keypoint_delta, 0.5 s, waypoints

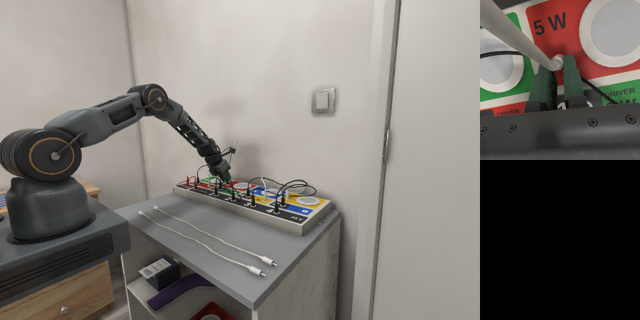R -77 280 1042, 38 84 38, 70 1 -72, 12. Base. Camera 1140, -1 18 98, 100 3 0

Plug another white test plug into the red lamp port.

R487503498507499493491499509 B500500500
